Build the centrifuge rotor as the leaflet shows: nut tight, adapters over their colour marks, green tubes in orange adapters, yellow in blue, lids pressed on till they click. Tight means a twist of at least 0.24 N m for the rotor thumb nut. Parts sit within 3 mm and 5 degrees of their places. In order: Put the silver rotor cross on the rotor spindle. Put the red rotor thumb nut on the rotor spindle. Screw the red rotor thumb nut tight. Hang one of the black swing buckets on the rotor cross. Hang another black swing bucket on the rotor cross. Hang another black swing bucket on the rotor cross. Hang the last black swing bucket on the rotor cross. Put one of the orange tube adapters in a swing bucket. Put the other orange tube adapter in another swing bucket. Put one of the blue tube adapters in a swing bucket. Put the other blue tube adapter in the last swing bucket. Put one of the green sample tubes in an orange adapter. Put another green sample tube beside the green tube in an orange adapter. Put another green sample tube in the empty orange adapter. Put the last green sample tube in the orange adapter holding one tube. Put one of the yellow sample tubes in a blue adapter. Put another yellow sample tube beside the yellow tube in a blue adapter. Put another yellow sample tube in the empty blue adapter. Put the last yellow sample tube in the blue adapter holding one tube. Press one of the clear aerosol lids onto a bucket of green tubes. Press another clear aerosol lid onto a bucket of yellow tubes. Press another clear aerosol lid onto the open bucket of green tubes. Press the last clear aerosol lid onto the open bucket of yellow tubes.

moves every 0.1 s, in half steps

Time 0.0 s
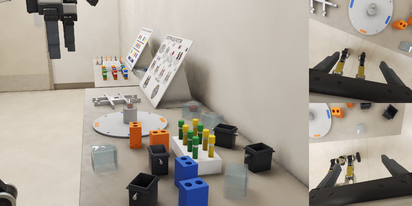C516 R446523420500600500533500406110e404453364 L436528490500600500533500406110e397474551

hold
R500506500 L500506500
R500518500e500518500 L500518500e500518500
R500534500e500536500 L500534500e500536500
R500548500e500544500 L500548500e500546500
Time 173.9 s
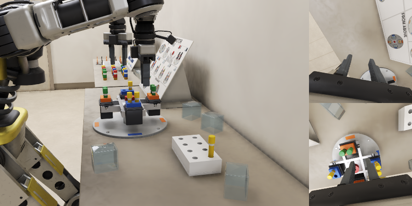C516 R496557492500600500519500402029e494492424 L464553573500600500591500459046e400507606

R562512389e493510395
R560512389e485512396
R560510389e479512402
R560510389
R560510389
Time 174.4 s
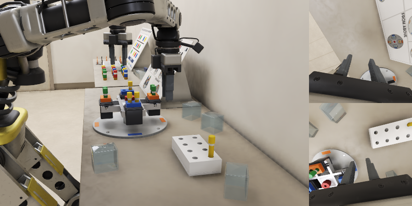C516 R512560462500600500519500402029e490495396 L464553573500600500591500459046e400507606

R562512389
R562512389
R562512389
R560512391e472512455
R558516395e477510466
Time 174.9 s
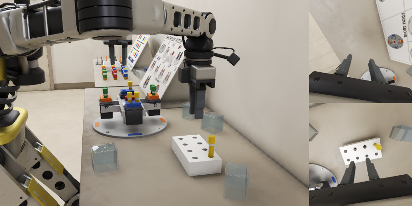C516 R529564432500600500519500402029e482501379 L464553573500600500591500459046e400507606

R548518412e484512476
R532522439e491510487
R519516466
hold
R502502498
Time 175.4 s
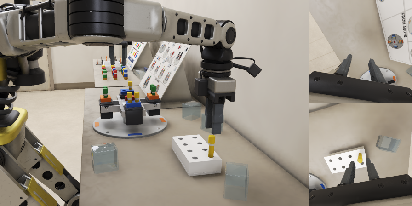C516 R535567420500600500519500402029e479503376 L464553573500600500591500459046e401507606

hold
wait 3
R500498502
hold
R500500502
hold
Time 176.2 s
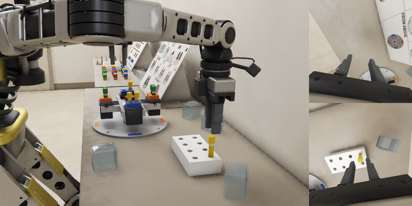C516 R535567420500600500519500402029e479503376 L464553573500600500591500459046e401507606

hold
R500518500
R498536500
R498542500
R500534500
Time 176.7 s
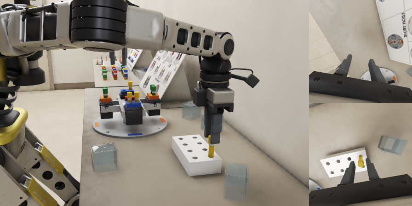C516 R535574420500600500519500402029e480505376 L464553573500600500591500459046e401507606

R500522500
R500510500500502500471
R500504500
hold
hold
R500498500
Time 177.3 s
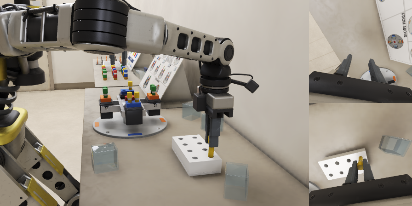C516 R535576420500600500518500402015e480506376 L464553573500600500591500459046e401507606

R500476500
R500450500
R497434506
R491430515
R476432540
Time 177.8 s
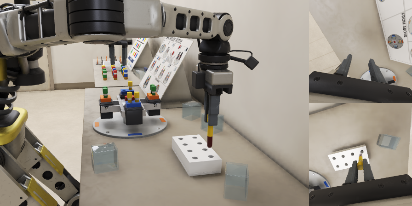C516 R534562423500600500518500402015e479502376 L464553573500600500591500459046e401507606

R460440567e505468514
R448452588e512466525
R441464597
R438470603
R436474603
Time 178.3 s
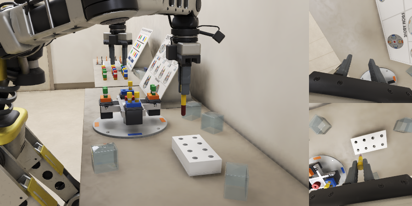C516 R518550448500600499518499402015e483494383 L464553573500600500591500459046e401507606

R436474605
R436476605e524468566
R436476605e521466574
R436476603502500500500e519470580
R436474605e514474586
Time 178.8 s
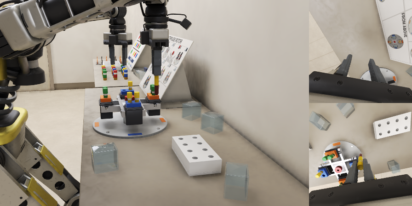C516 R503544473500600499518499402015e489486403 L464553573500600500591500459046e401507606

R436474605e510474593
R438476605e503474597
R438476603e495476600
R436478603e489482601
R436482603e481484603
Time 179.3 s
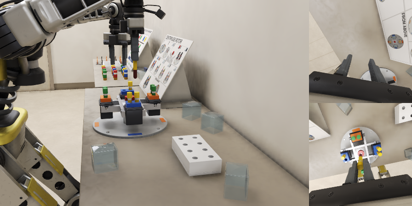C516 R484537504500600499518499402015e489480430 L464553573500600500591500459046e401507606

R443496595
R451514580
R467536553
R483552529
R495556510
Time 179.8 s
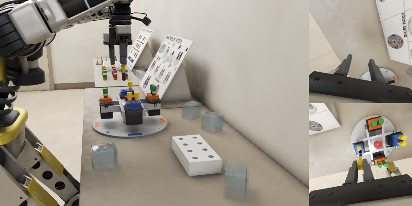C516 R474545520500600500518500402015e485482449 L464553573500600500591500459046e401507606

R500550502
R500528500
hold
hold
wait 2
R502506500
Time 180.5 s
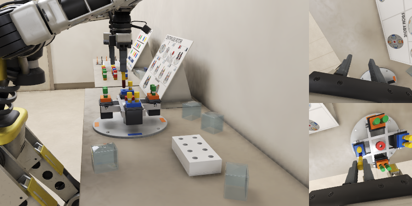C516 R474550520500600500518500402015e486485450 L464553573500600500591500459046e401507606

R502514500
R502520500
R500526500
R500536500
R500544500
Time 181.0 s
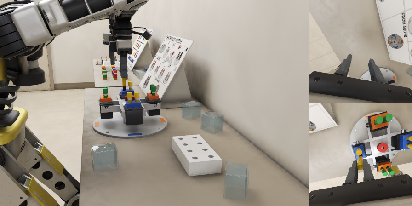C516 R474557520500600500518500402015e487488450 L464553573500600500591500459046e401507606

R500544500
R500538498e501512506
R500526500
R498514500
R500506500
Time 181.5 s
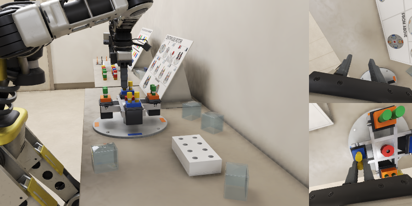C516 R474565520500600500518500402015e488491452 L464553573500600500591500459046e401507606

hold
hold
R500502500500500500515
hold
hold
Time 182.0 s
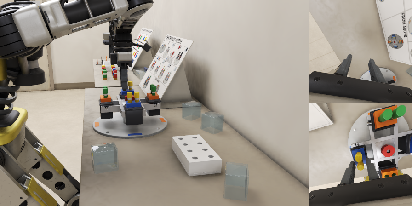C516 R474565520500600500518500402030e488492452 L464553573500600500591500459046e401507606

hold
R500486500
R500462500
R503452494
R503460484500502500500
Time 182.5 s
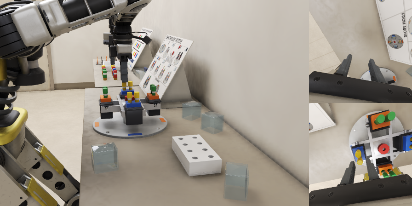C516 R475558519500600500518500402030e487489450 L464553573500600500591500459046e401507606

R508470461500508500500 L509498493
R514478429500516500500 L524494482500502500500
R521486403500526500500 L548498462500506500503
R522492388500534500500e508476392 L573510444500508500500
R525494382500538500500e501478384 L591522432500512500508
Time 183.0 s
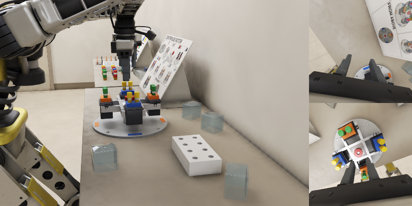C516 R479553496501600501496501400030e490483430 L476554563500600500589500455057e414503605

R525494380498542502500e493486379 L597530424500514500500
R523494378498544502500e481490378 L599532423500516498507
R523494378498546500500 L599532423500518498500
R523494380500546500500 L599530423500518498500
R525496380500546500500 L601532423500518498500
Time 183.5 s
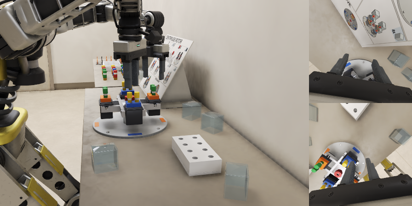C516 R486552463500600501456501410030e484481396 L503563543499600500581501442064e445500590

R525496378498544502500 L601532423500518498500
R525496378498542502500e432528391 L601532425500518498500
R525496380498538500500e425532401 L599532427500516498500
R522500386498532500500 L595534428500512498500
R519506405498522500500 L580534439500510498500
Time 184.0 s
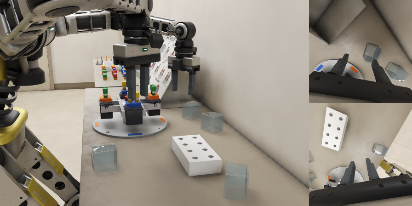C516 R491551434500600501430501429030e466491367 L527571524499600500573501432064e468506564

R514512433498514500500 L556532459500508498500
R509512463498508500500 L530524479
L513512493
R502502496
R500500500498500500500
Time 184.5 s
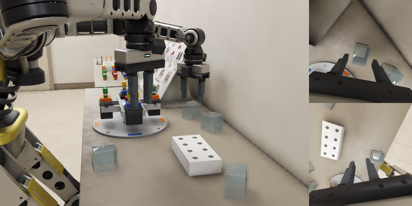C516 R493553425500600500425500434030e460496361 L535576518500600500570500429064e472511552

R500500500
hold
hold
L502522502
L502542500
L500548500
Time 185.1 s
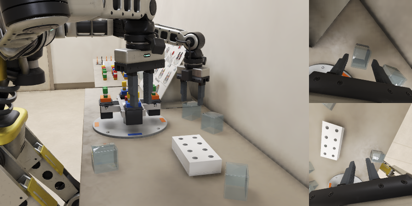C516 R493553425500600500425500434030e460496361 L535581518500600500570500429064e473513552

L500540500
L500526500
L500514498498500500460
L500504500498500500460
L500500500500500500460
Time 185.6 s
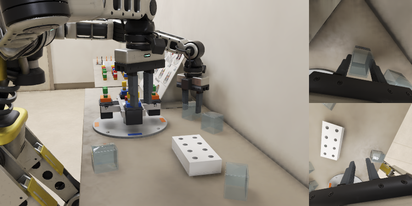C516 R493553425500600500425500434030e460496361 L535587518500600500570500429048e473517551

L500500500500500500490
L500496500500500500490
L498470500500494500490
L496438498500484500500
L490406495500468500500e495442516
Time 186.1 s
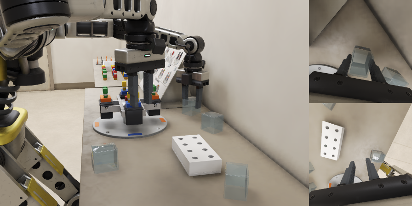C516 R493553425500600500425500434030e460496361 L535580518500600500574500433046e472513553

L479390492500454500500e492430519
L459388484500442502500e484428527
L438398476500434502500
L415420468500432502500
L399444463500434502500
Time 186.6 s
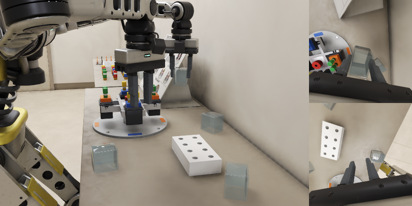C516 R493553425500600500425500434030e460496361 L521553513501600500598500481046e467495561

L395468460500442502500
L403486463500454502500
L432506474500470502500
L463520485500484502500
L484520495500492502500
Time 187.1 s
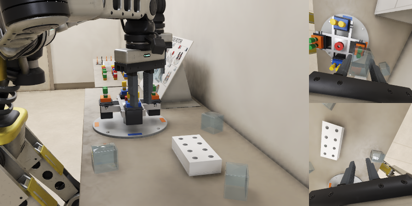C516 R493553425500600500425500434030e460496361 L501550505500600501598500518046e463489566

hold
hold
hold
L502514500
L502530502
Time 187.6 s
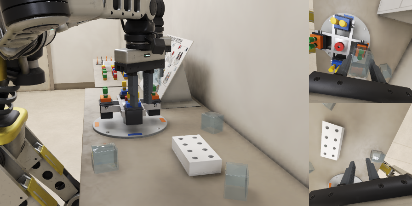C516 R493553425500600500425500434030e460496361 L500554505500600500598500519046e463490566

L500540502
L500544500e504514500
L500540500498500498500
L500532500
L500522500
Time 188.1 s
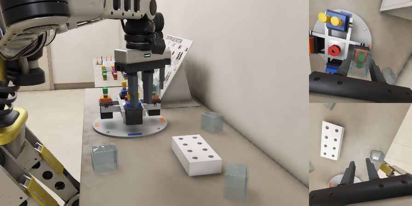C516 R493553425500600500425500434030e460496361 L500564505500600500598500519046e464494567

L500516500
L500512500
L500510500
L500508500
hold
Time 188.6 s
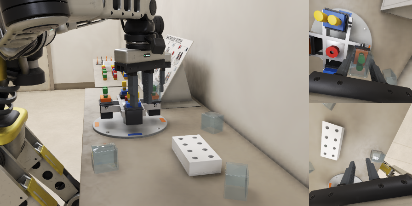C516 R493553425500600500425500434030e460496361 L500566505501600500598499519046e465496566

hold
hold
L500500500500500500500
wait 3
R490502499502492502500 L500500500500500500514
R478506498502480502513 L500496500
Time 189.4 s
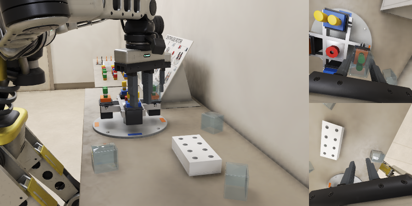C516 R492553425500600500426500432030e460497361 L500566505501600500598499519057e465496566

R466518497504464504500 L500474500
R458530498505448507533 L500450502
R456538498505436509500 L495446508
R456542498505430511500 L490456519
R456542496503428512500 L474470548
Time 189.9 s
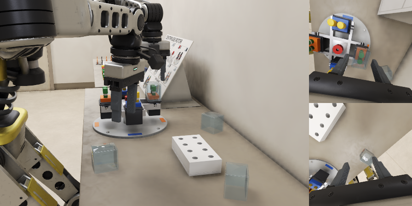C516 R482562424492600503468500405063e456503357 L499555507501600500598499519060e462491569

R456542494501426512500e504502502 L457480580500500502500
R456544494501428512500e509500507 L446486604
R462544495499436512505e516506505 L439492615
R468540495499450510500e516512505 L437496619
R478534498499466506500e512514503 L435498621
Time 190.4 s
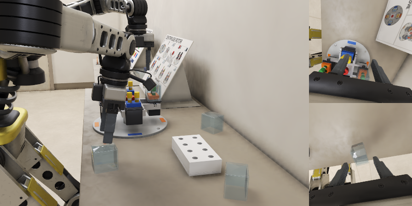C516 R472572423482598496524500403068e459505358 L486552531500600499598500519060e441492592

R490520499500484502497e508510505 L435496621
L437496619
L439498617
L442504609
L454510584
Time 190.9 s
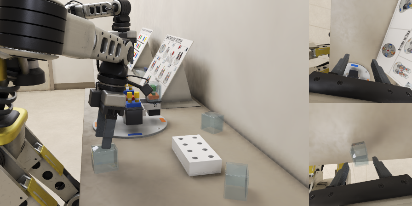C516 R470576423481598494535501406065e459506359 L468551565500600499598500519060e408503606

L471514556
L488510527
L497504510
hold
hold
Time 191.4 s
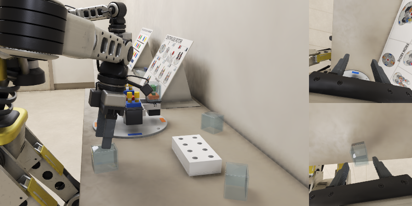C516 R470576423481598494535500406065e459506359 L464553573500600500598500519060e401507606

R500522500498502500500
R500544500498504500500
R500548498500504500500
R500540498e506524505
R500526500
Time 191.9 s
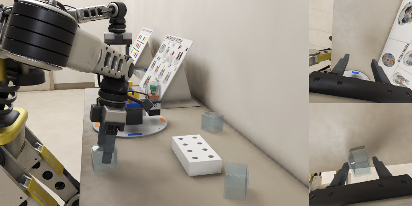C516 R470586422481598493533500405065e462509360 L464553573500600500598500519060e401507606

R500514500500500500460
R500506500500500500460
R500502500500500500460
R500500500500500500490
R500494500500500500490
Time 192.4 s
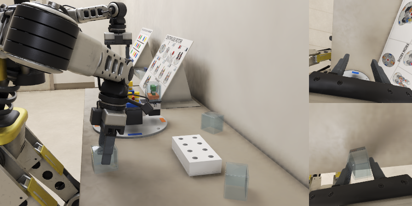C516 R470587422481598493533500405046e462510360 L464553573500600500598500519060e401507606

R504470504500500500490
R509440511500502500500
R524418528500504500500
R542410550500504500500
R556420573500506500500e570448565
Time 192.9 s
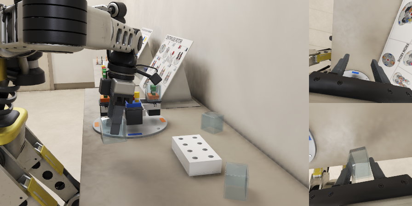C516 R477568430481598494530500405046e466504363 L464553573500600500598500519060e401507606

R560432592500508500500e579444583
R555442605500508500500e577452597
R542448614502508500500e567460602
R523452619502508500500e556464608
R505456621502508500500e544466608
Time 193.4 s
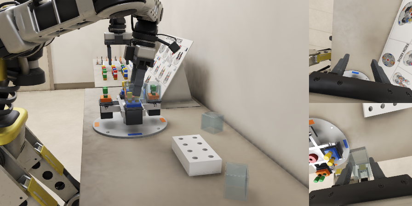C516 R487553460480598495523499403046e485491389 L464553573500600500598500519060e401507606

R491466618502506500500e535472606
R484478607500504498500e525480597
R485500575e516494570
R490516543502502500500e509504539
R496514518
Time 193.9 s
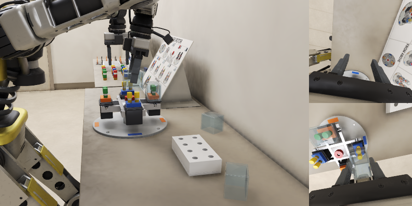C516 R484551481481598495520499402046e492487412 L464553573500600500598500519060e401507606

hold
hold
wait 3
R500502498
hold
R500500498
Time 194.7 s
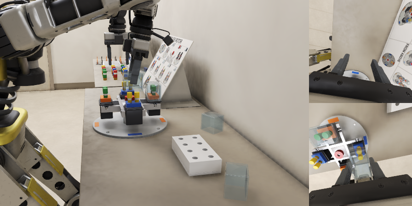C516 R484552481480598496520500402046e492488412 L464553573500600500598500519060e401507606

hold
hold
R500514500500502500500
R500530500
R500540500
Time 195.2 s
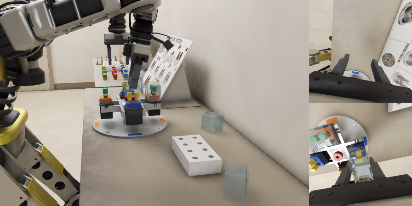C516 R484556481480598496519500402046e492489412 L464553573500600500598500519060e401507606

R500544500
R500540500
R500532500
R500522500
R500516500
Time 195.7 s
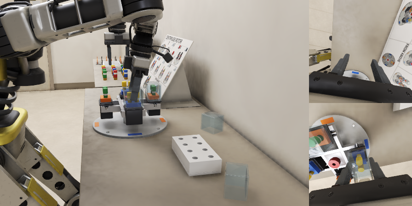C516 R484564481480598496519500402046e494494413 L464553573500600500598500519060e401507606

R500512500
R500510500
R500508498
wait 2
R500500500
hold
